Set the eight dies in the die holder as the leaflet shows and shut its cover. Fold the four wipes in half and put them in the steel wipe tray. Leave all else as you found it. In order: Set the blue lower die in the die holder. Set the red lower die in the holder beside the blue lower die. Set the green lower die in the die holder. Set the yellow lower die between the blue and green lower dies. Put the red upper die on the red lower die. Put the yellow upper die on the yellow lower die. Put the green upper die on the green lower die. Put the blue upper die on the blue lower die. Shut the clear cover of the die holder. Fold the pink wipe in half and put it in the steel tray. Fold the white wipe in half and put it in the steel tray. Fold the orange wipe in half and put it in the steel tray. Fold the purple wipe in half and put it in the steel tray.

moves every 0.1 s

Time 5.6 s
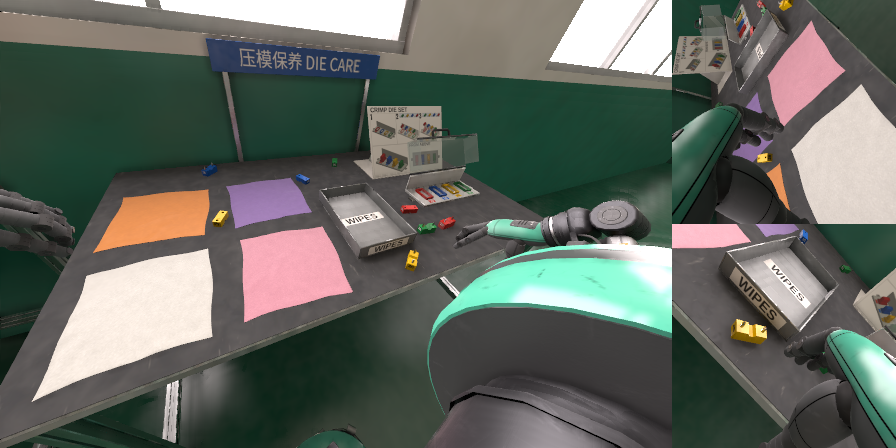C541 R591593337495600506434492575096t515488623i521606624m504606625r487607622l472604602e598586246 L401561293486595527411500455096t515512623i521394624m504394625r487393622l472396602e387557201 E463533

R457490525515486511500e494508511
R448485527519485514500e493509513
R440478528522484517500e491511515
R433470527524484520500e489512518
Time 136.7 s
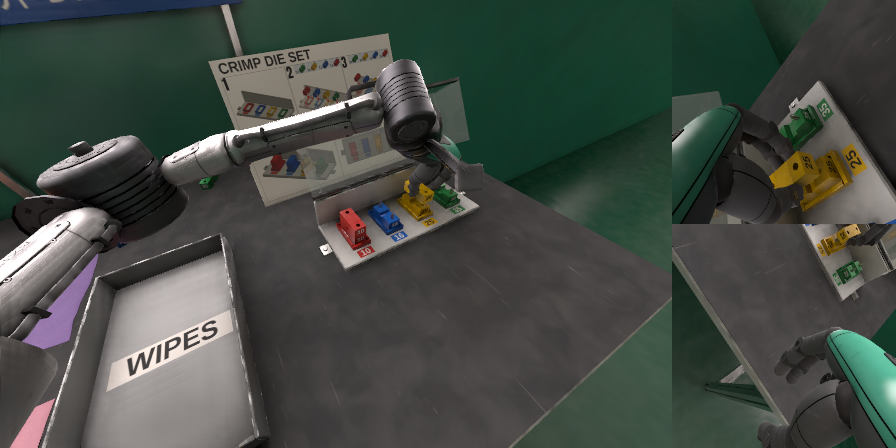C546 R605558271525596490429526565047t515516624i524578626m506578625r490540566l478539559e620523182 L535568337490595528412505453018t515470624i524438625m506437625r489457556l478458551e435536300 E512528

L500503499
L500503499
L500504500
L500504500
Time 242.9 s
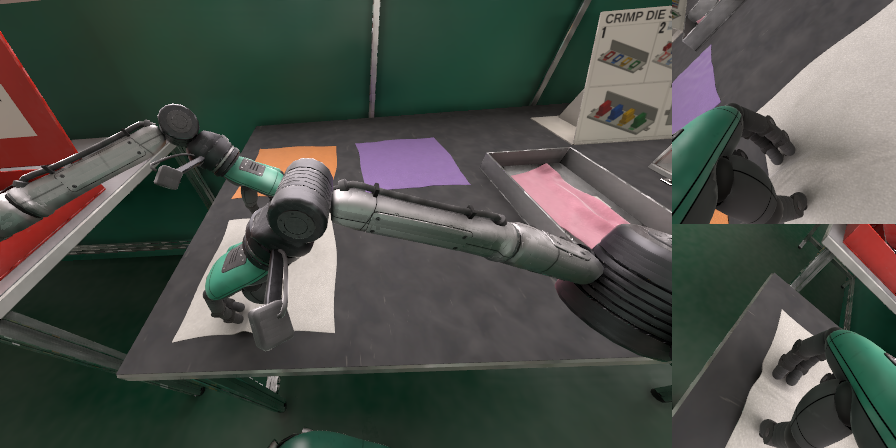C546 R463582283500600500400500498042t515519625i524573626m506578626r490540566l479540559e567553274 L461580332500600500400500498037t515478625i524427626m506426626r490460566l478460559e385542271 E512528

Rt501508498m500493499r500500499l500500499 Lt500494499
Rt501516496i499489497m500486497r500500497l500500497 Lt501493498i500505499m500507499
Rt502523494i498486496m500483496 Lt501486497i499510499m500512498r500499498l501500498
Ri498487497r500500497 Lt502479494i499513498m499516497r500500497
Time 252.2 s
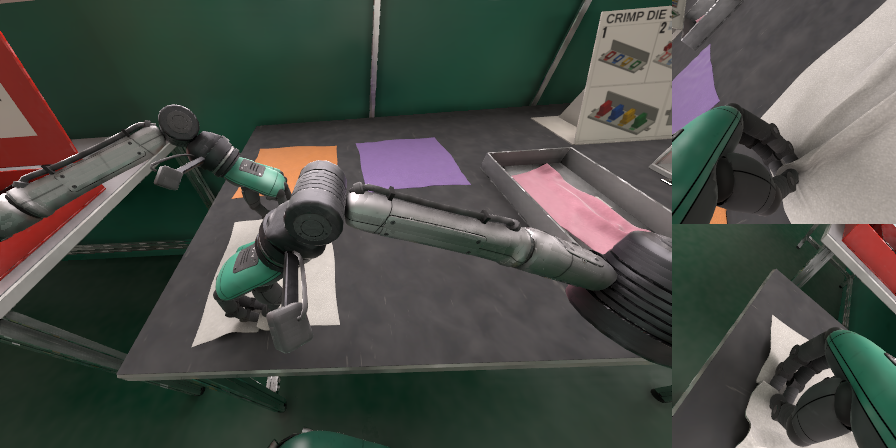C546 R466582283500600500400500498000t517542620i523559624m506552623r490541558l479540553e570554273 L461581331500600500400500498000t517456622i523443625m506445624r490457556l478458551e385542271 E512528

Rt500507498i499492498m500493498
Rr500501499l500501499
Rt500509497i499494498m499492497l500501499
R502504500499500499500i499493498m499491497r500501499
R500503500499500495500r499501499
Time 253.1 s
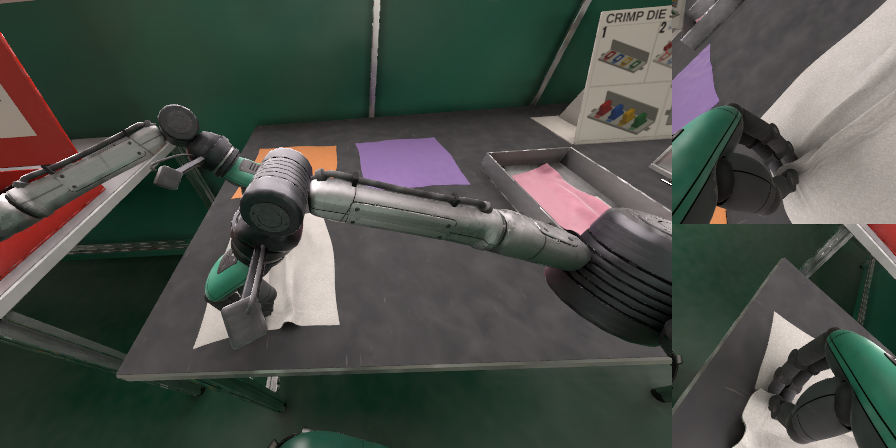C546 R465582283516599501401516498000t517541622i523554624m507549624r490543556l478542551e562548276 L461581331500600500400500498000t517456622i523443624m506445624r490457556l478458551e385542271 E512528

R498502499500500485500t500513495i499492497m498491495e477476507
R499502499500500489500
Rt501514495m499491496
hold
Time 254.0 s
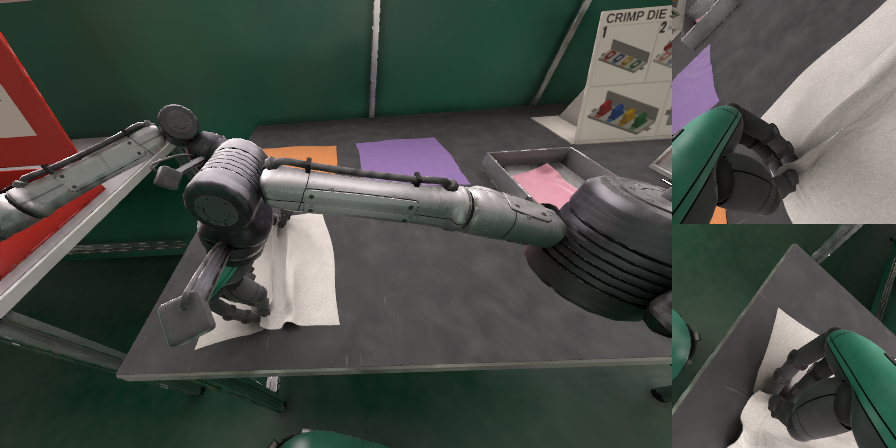C546 R465582283530595501405530498000t517542622i524553624m503545623r490543556l478542551e555542278 L461581331500600500400500498000t517456622i523443624m506445624r490457556l478458551e385542271 E512528

R504501499t498489501i500512501m502516502r500498506l501499503
R505501500t498481502i500517501m501521501l501498508
R505501500t498480502i501518501m501521501
R504501501t500488501i501517501m501514500r500500502
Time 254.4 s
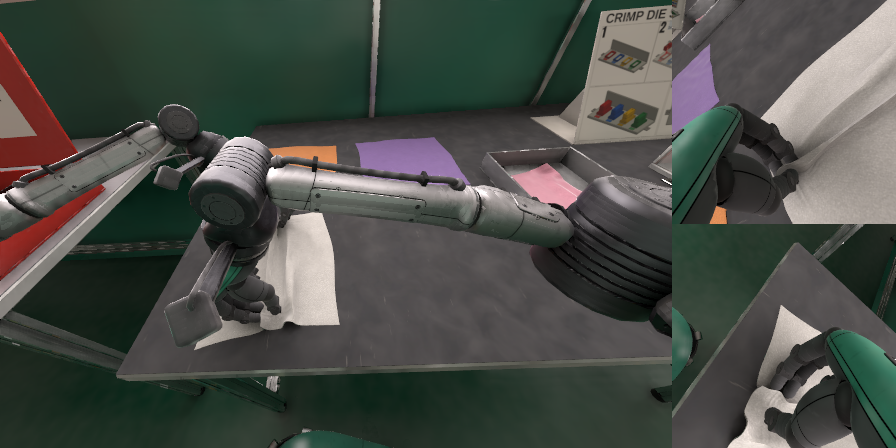C546 R466581283530595501405530498021t515526624i523562624m505563624r490541562l479539557e557542278 L461581331500600500400500498000t517456622i523443624m506445624r490457556l478458551e384542271 E512528

R503501501i501517501m501511501r500500502
R502501500i501516502m501509502l500500501
R502501500i501515502m501508502r500500502
R502501500i501514502m501507502r500500502
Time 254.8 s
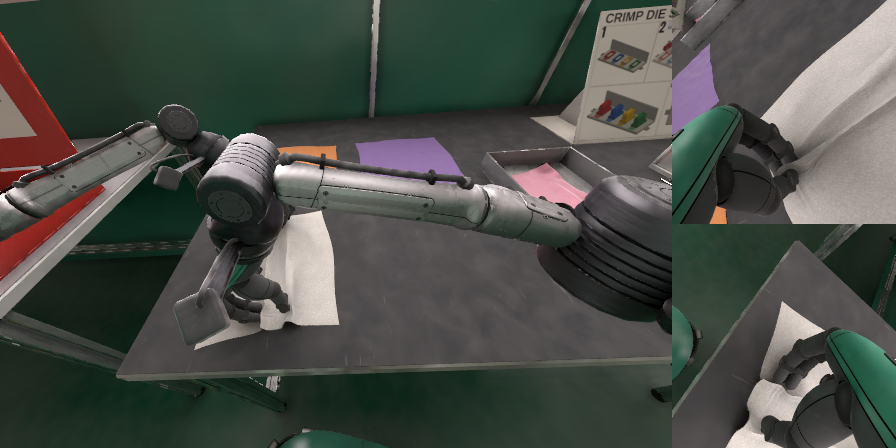C546 R468581283530595501405530498034t515522624i523570624m506571624r490540564l478539559e558542278 L461581332500600500400500498000t517456622i523443624m506445624r490457556l478458551e384542271 E512528

R502502500i501513502
R502502500499500500500i501512502m501505502r500500502e504498500
R503503500499500506500
R503505500500500512500i501510502m500503502
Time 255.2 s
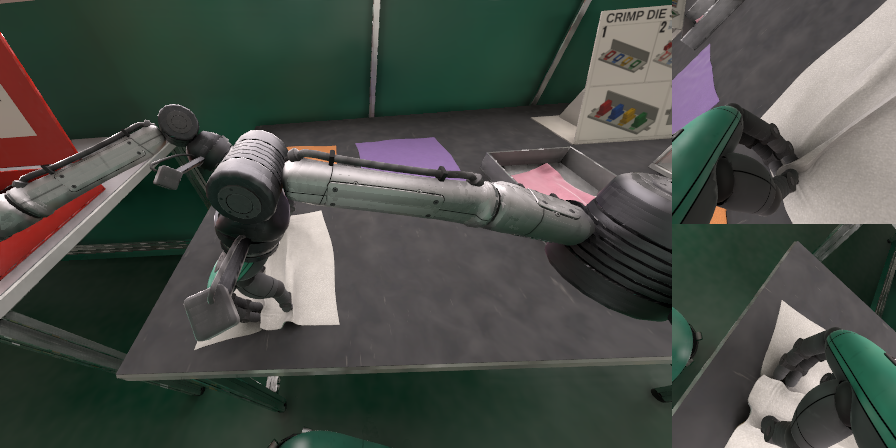C546 R469580283527596500404527498037t515522624i523573625m507574625r490540566l478539559e561542277 L461581331500600500400500498000t517456622i523443624m506445624r490457556l478458551e385542271 E512528

R504506500500500515500
R503506500499500516500t500505500i500502501m500499500r500500499
R503507501499500516500t501513498i500495499m500494498r500500497l501500498
R502506501500500514500t501517496i499491498m499491497
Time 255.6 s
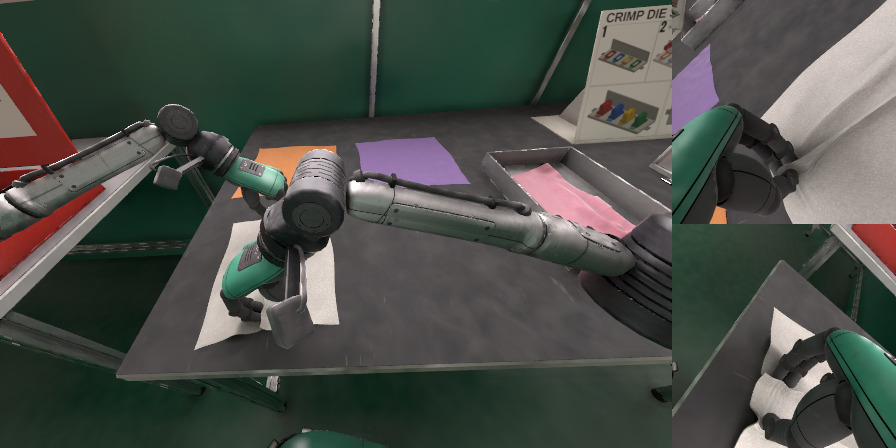C546 R469581283503600500400503498031t515526624i523572626m507572625r490540565l478539559e572551273 L461581331500600500400500498000t517456622i523443624m506445624r490457556l478458551e384542271 E512528

R502504501500500509500t501511497r500500497l501501497
Rt500502500i500495500m500497500r500500497
R501502500t499495502i500498500l501500498
Rt499494502m500502501r500500497l500500498
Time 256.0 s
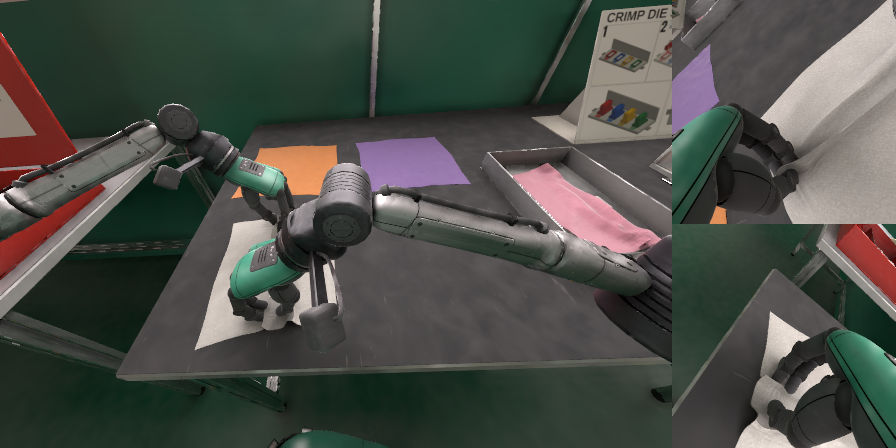C547 R470582283495600500400495498016t516536622i523568625m506566624r490540562l479540556e576554271 L461581331500600500400500498000t517456622i523443624m506445624r490457556l478458551e385542271 E512528

Rm500500501l500500498
Rt499493502m500501501r500501499
Ri501500500r500501501l500500501
hold
Rt499493502r500500502l500499502
Rr500500502l501499502
Rt499494502r500499502
R500503500500500503500t500500501i499497500m500497499r500500501
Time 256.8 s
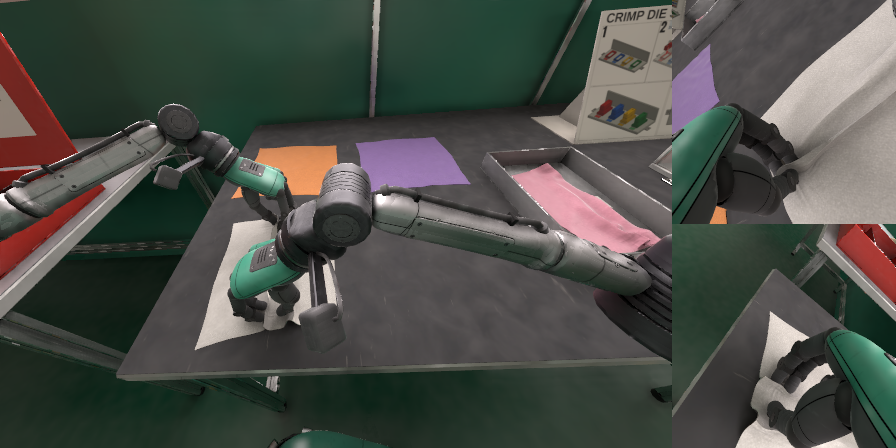C546 R470582283495600500400495498016t516536622i524568625m506566625r490541563l479539557e576554271 L461581331500600500400500498000t517456622i523443624m506445624r490457556l478458551e385542271 E512528

R499503500500500506500t500507498i499493499m500494498r500500498l500501499
R498504501500500506500t501513496i499490498m500491497l500500498
R497504501500500505500t501514496i499491498m500492498r500500497
R495504500499500505500t501512496r500500497l501501498
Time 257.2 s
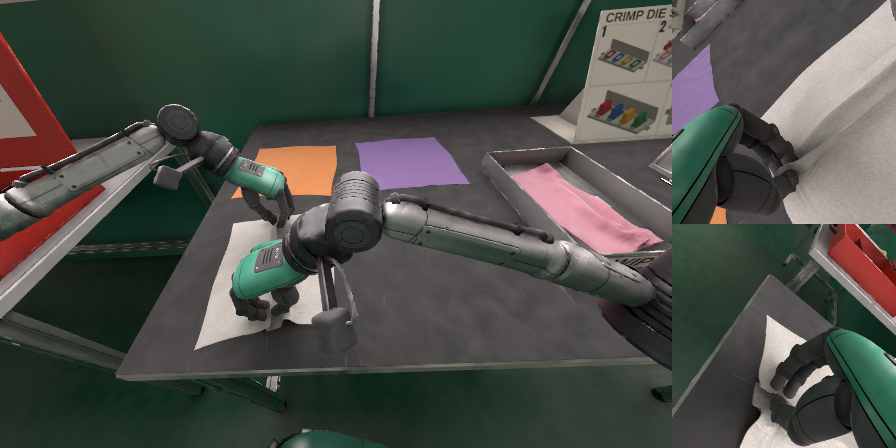C546 R469582283488599500401488498001t516543620i523559623m506558622r490541561l479539555e578557269 L461581331500600500400500498000t517456622i523443624m506445624r490457556l478458551e384542271 E512528

R496502500499500506500t501508497i499496499m500496499l501501498
R497502500500500505500t501508498i500495499m500496499r500501497l501501498
R498502500500500505500l500500498
R498503500500500504500i500494499m499495499r500501498
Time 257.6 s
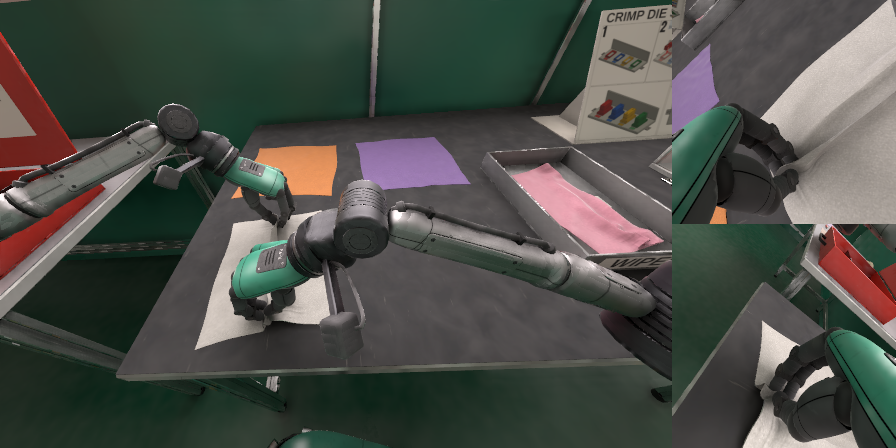C546 R467582283480598500402480498000t516546620i523558624m506557623r490541558l479540553e579560267 L461581331500600500400500498000t517456622i523443624m506445624r490457556l478458551e384542271 E512528

R499503500500500503500t502508497i499493498m499494498l500501498
Rt502509497r499501499l500501499
Ri499493498m500494498
Rr500501499
Rt501510496m500494498r500501499
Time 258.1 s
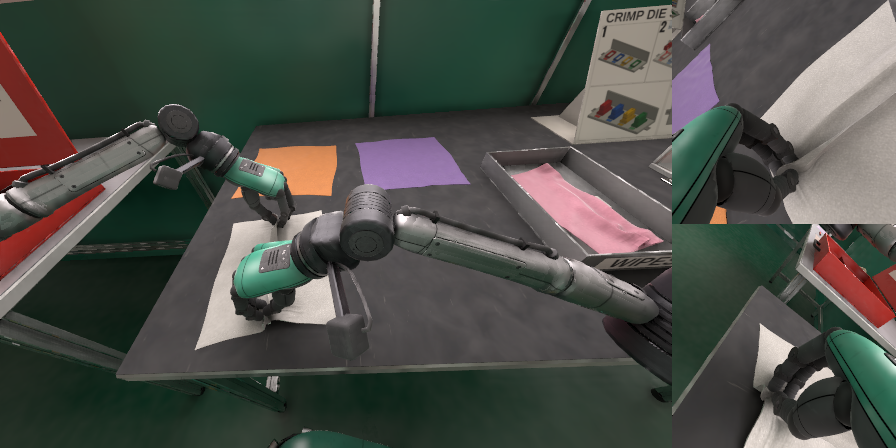C546 R467582283477597500403477498000t516546621i524557625m506556623r490543556l478541551e580561266 L461581331500600500400500498000t517456622i523443624m506445624r490457556l478458551e384542271 E512528

Ri498492498m500493498
Ri498492497
hold
Rt502512495m499493497
hold
R499503500 L499501501
R499501500 L499499501
R499499499 L499497501
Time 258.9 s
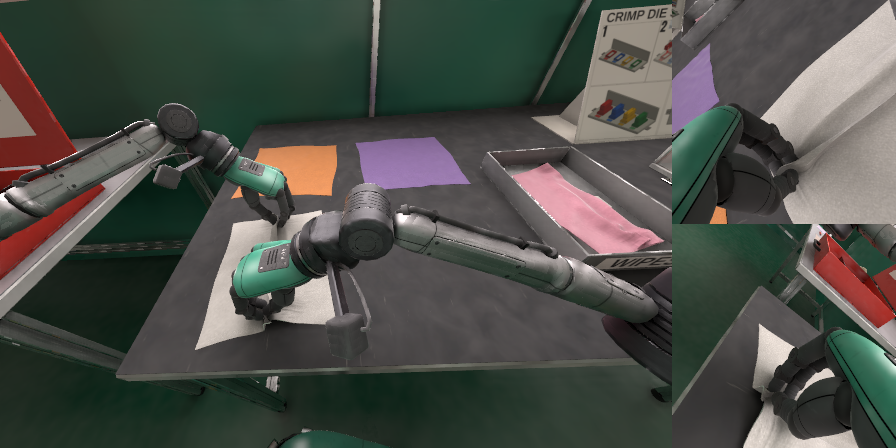C547 R467582283477597500403477498000t516546621i523557624m506555624r490543556l478541551e580561266 L461580331500600500400500498000t517456622i523443624m506445624r490457556l478458551e385542271 E512528

R500497499 L499496500
R500495499 L500494500
R500493500i499492497 L500492500
R500491500 L501491500
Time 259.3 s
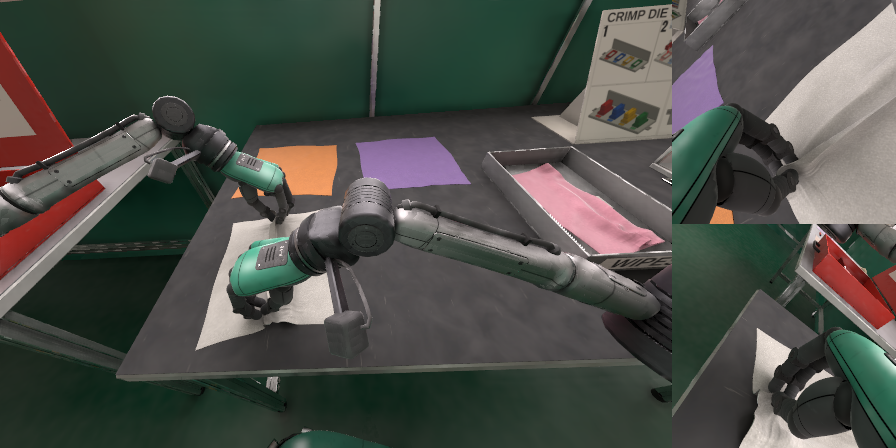C547 R467580283478597500403478498000t516546621i524557624m506554623r490543556l478541551e580560267 L461578331500600500400500498000t517456622i523443624m506445624r490457556l478458551e385542271 E512528

R500491500 L500491500
R500490500i498492497 L500490500
R500490499e500492503 L500490500
R500493499 L500493499
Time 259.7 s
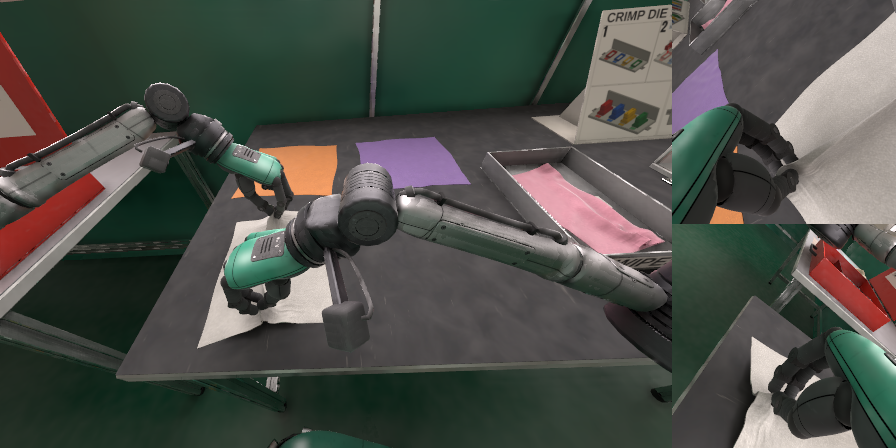C547 R467576282477597500403477498000t516546621i523556624m506554623r490543556l478541551e580558268 L461574331500600500400500498000t517456622i523443624m506445623r490457556l478458551e385541271 E512528

hold
L500500500
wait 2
R500500500
hold
L501500500
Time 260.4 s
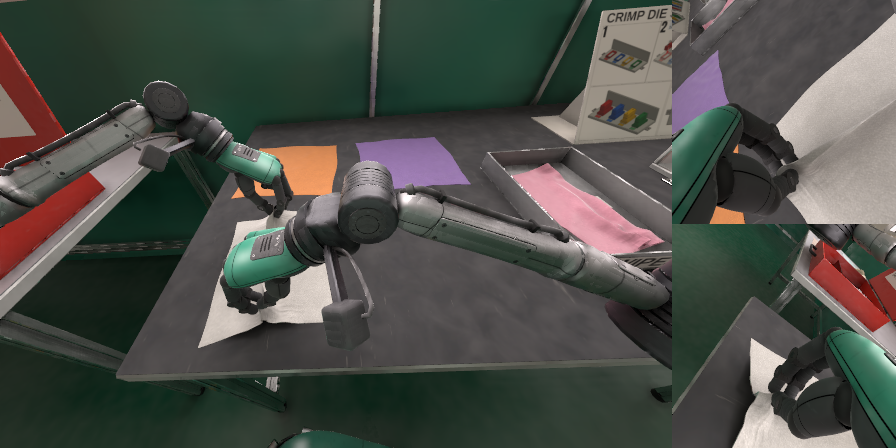C547 R467576283477597500403477498000t516546621i523556624m506554623r490543556l478541551e580557268 L461574331500600500400500498000t517456622i523443624m506445623r490457556l478458551e385541271 E512528

hold
hold
hold
R500494500 L500494500
R499488500 L500488500
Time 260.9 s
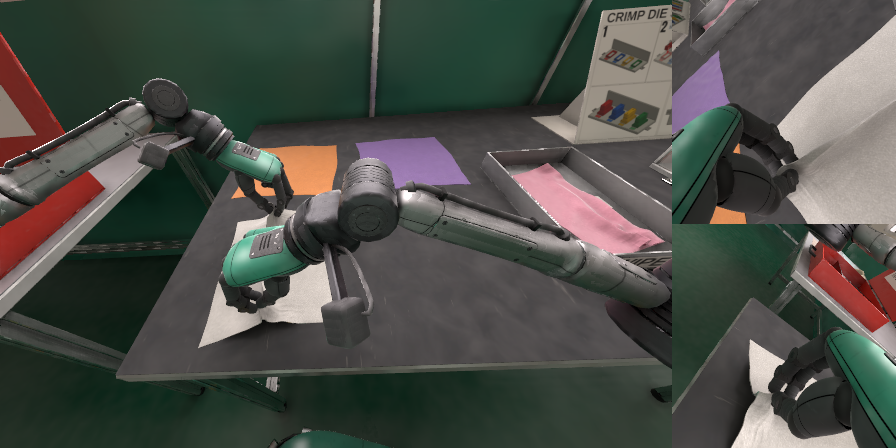C547 R467574283478597500403478498000t516546621i523556624m506554623r490543556l478541551e580557268 L461572332500600500400500498000t517456622i523443624m506445623r490457556l478458551e385541272 E512528

R499482499 L500482499
R499478499500500499500 L500479499
R499477499 L501476500
R499477500 L502476500
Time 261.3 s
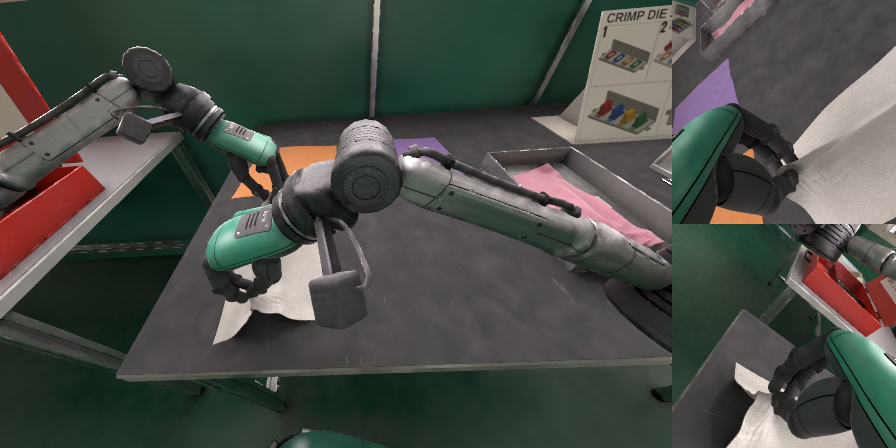C547 R466565283478598500402478498000t516546621i523556624m506554623r490543556l478541551e578553270 L461563332500600500400500498000t517456622i523443624m506445623r490457556l478458551e386539273 E512528

R500477501 L504477501
R502477502500499499500 L505478502
R503477503 L506479503
R504478504500500499500 L508479504e508492509
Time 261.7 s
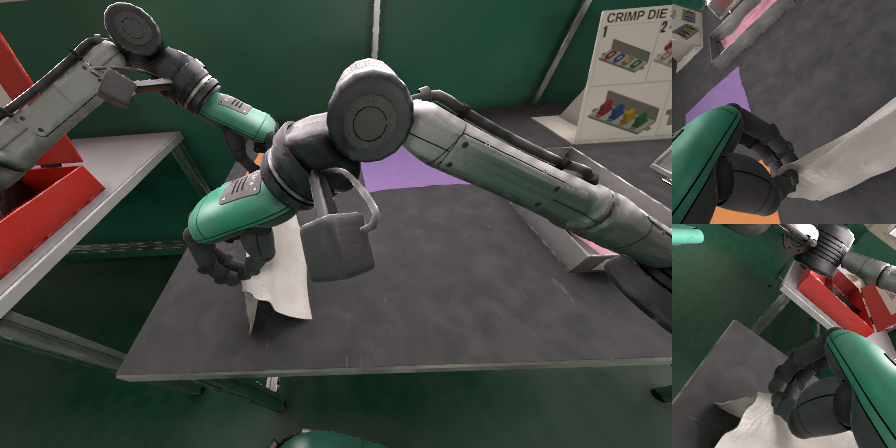C547 R467556284479598500402479498000t516546621i523556624m506554623r490543556l478541551e576548272 L464554332500600500400500498000t517456622i523443624m506445623r490457556l478458551e389537277 E512528

R506480505 L510480506
R509482507500500499500 L511483507
R511485508 L514486508
R513488509500500499500 L515489510
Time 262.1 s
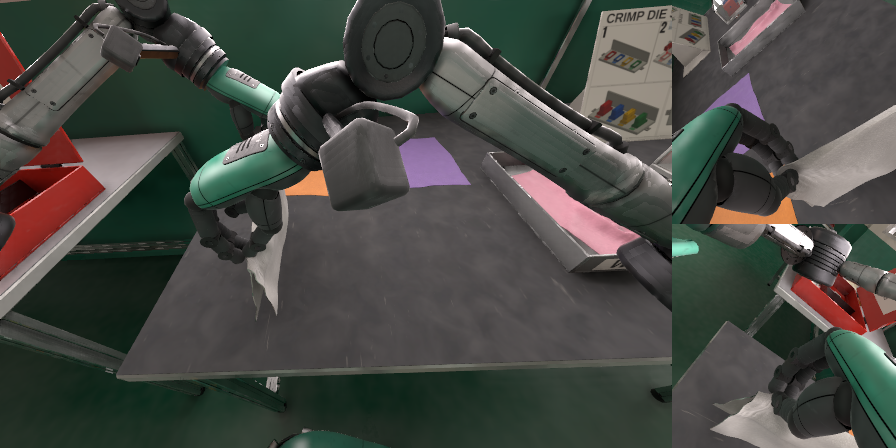C547 R471549287481598500402481498000t516546621i523556624m506554623r490543556l478541551e576544273 L469547336500600500400500498000t517456622i523443624m506445623r490457556l478458551e394535282 E512528

R516492511 L517492511
R517494512 L518495511
R518496512500500499500 L519496512
R519496512e511497496 L519497512
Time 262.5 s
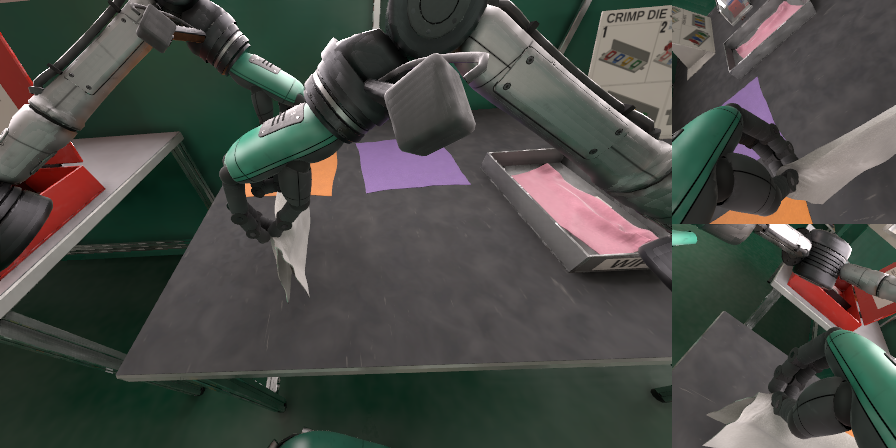C547 R478547292482598500402482498000t516546621i523556624m506554623r490543556l478541551e580544272 L476545341500600500400500498000t517456622i523443624m506445623r490457556l478458551e402533288 E512528

R519497512e511497496 L519497512
R518497512500500499500e509498496 L519497511
R515497510 L516497509
R511498507 L511498507
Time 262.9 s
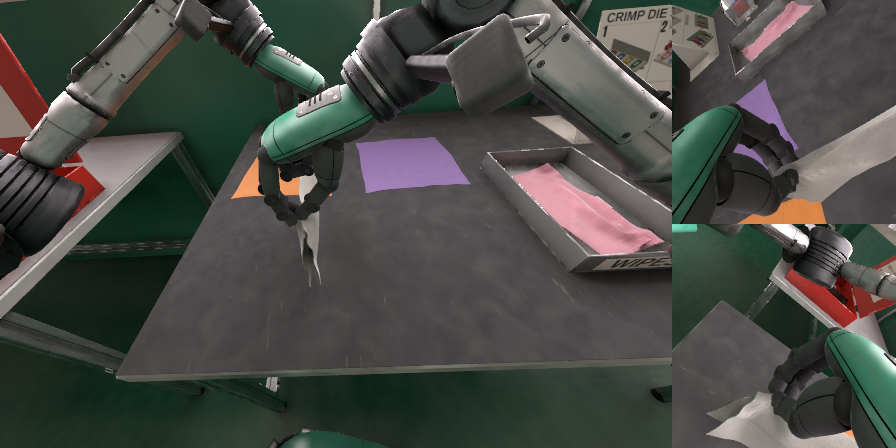C547 R485546297482598500402482498000t516546621i523556624m506554623r490543556l478541551e584543270 L483544345500600500400500498000t517456622i523443624m506445623r490457556l478458551e409532292 E512528

L505499504
R501499501
R500499500
hold
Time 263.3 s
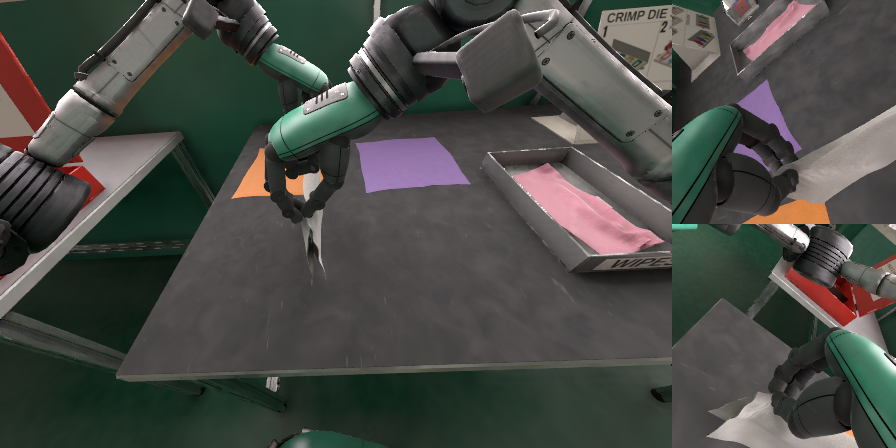C547 R486545297483598500402483498000t516546621i523556624m506554623r490543556l478541551e584543270 L484544346500600500400500498000t517456622i523443624m506445623r490457556l478458551e411532293 E512528

hold
hold
hold
hold
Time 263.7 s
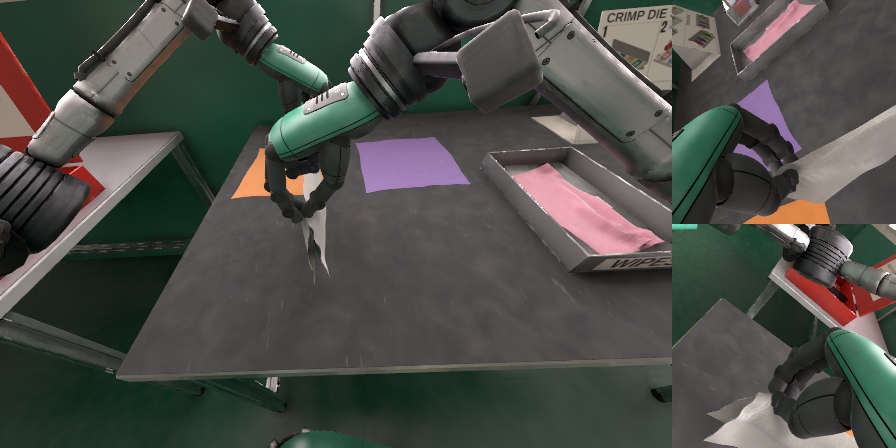C547 R486545297483598500402483498000t516546621i523556624m506554623r490543556l478541551e584543270 L484544346500600500400500498000t517456622i523443624m506445623r490457556l478458551e411532293 E512528

hold
hold
hold
hold
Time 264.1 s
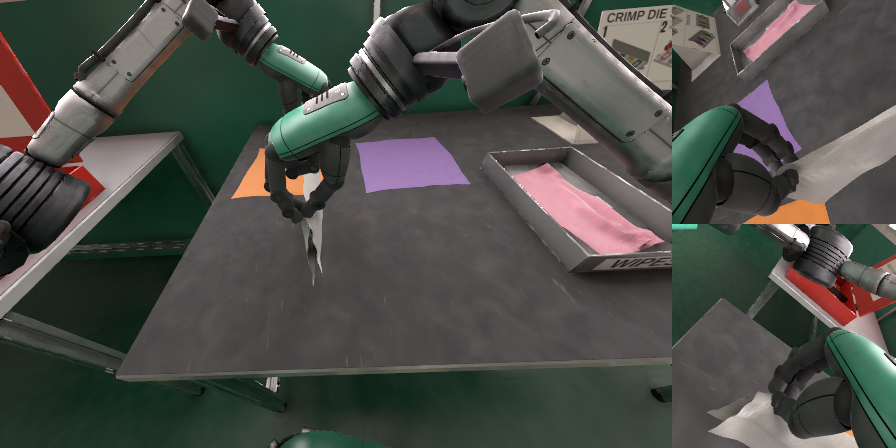C547 R486545297483598500402483498000t516546621i523556624m506554623r490543556l478541551e584543270 L484544346500600500400500498000t517456622i523443624m506445623r490457556l478458551e411532293 E512528

hold
hold
hold
hold
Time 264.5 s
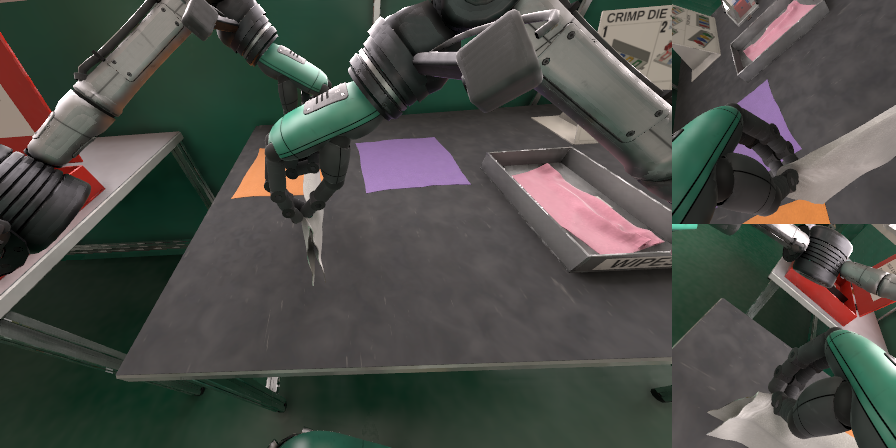C547 R486545297483598500402483498000t516546621i523556624m506554623r490543556l478541551e584543270 L484544346500600500400500498000t517456622i523443624m506445623r490457556l478458551e411532293 E512528

hold
hold
hold
hold
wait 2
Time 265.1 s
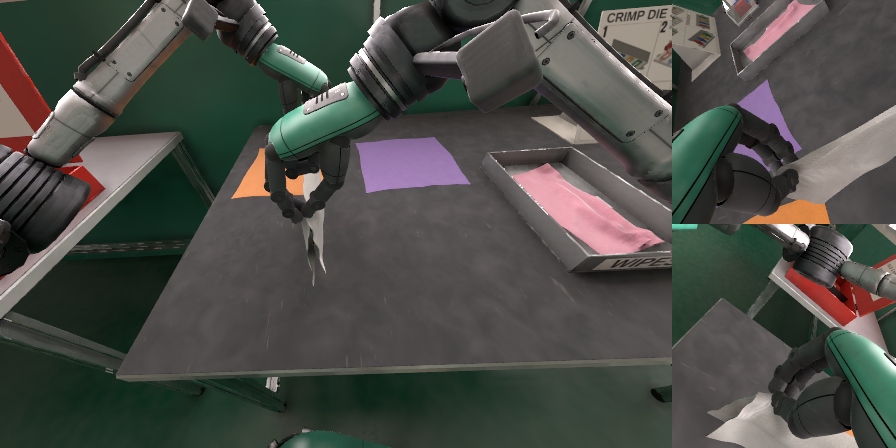C547 R486545297483598500402483498000t516546621i523556624m506554623r490543556l478541551e584543270 L484544346500600500400500498000t517456622i523443624m506445623r490457556l478458551e411532293 E512528

B502495500
B505486500
B510475501
L505500500500500500500 B514465501
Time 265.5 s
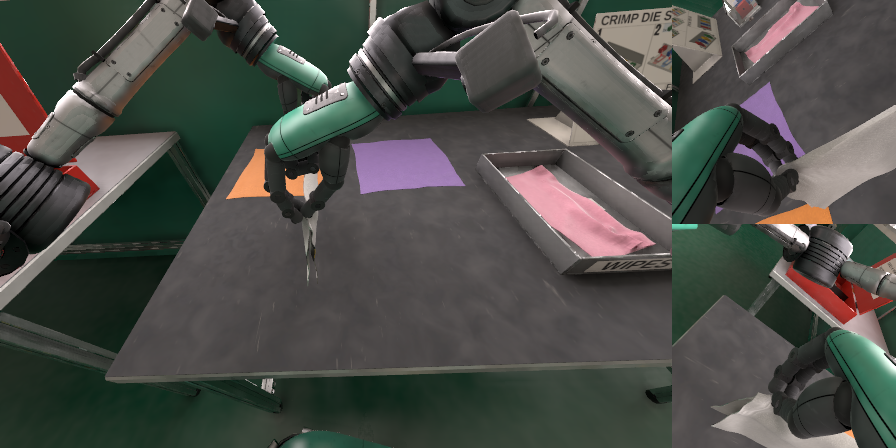C546 R486545297483599500401483498000t516546621i523556624m506554623r490543556l478541551e585543270 L484544346500600500400500498000t517456622i523443624m506445623r490457556l478458551e412532293 E512528

B517456502
B520449502
B522443502
B524438502
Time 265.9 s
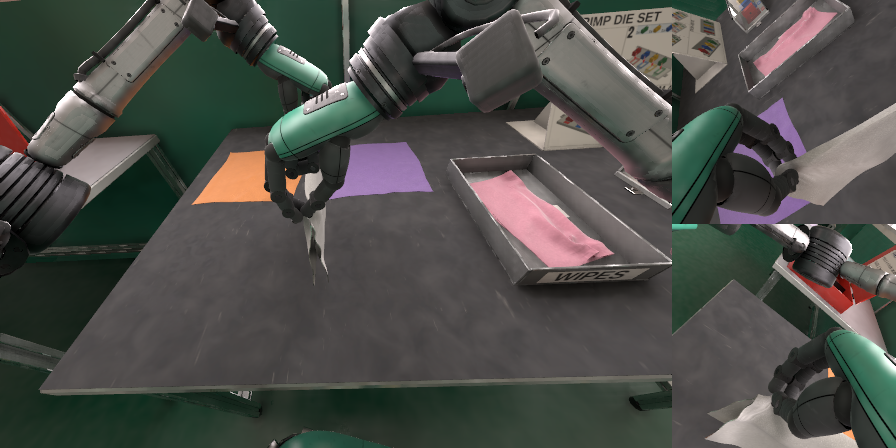C546 R486545297483599500401483498000t516546621i523556624m506554623r490543556l478541551e585543270 L484544346500600500400500498000t517456622i523443624m506445623r490457556l478458551e411532293 E512528

B525436502
B525437502
B523439502
B522443503
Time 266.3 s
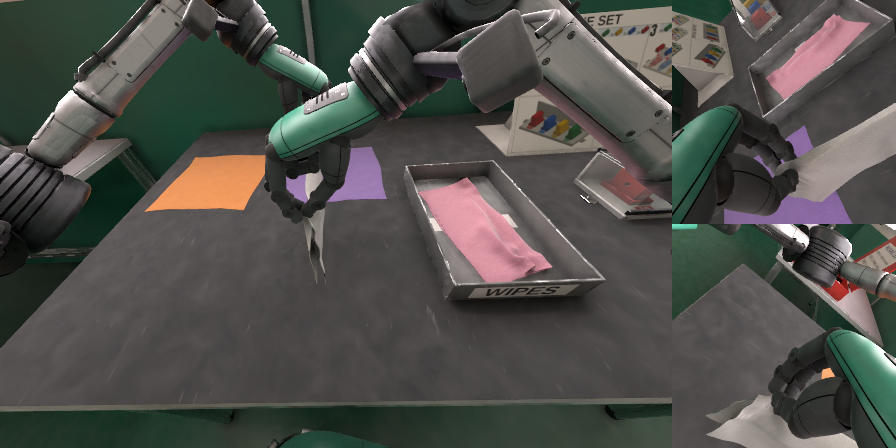C547 R486545297483598500402483498000t516546621i523556624m506554623r490543556l478541551e587543270 L484544346500600500400500498000t517456622i523443624m506445623r490457556l478458551e413532293 E512528

B520450502
B517457501
B513466501
B509477501
